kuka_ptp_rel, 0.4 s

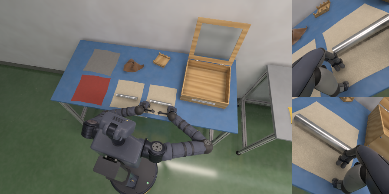R joints 67 64 -91 123 37 -54 71, 480 -210 873, -1 12 -99, 99 11 0, 32, tips 15 23 124, 23 70 126, 6 71 125, -10 40 66, -21 39 60. L joints 36 11 -61 113 4 -101 72, 459 -29 875, 1 -12 -99, -99 -11 0, 32, tips 15 -23 124, 24 -70 125, 6 -71 125, -10 -40 66, -22 -39 60. Torso joints 702. Base. Camera -147 -277 2341, 43 18 -88, 33 -94 -4

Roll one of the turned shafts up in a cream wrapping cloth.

R: PTP_REL {A1 -0.28, A2 -0.14, A3 -0.03, A4 -0.16, A5 -0.34, A6 0.11, A7 0.15}
R: GRIP(32.5)
L: PTP_REL {A1 -0.24, A2 0.08, A3 -0.14, A4 -0.20, A5 -0.21, A6 0.39, A7 0.08}
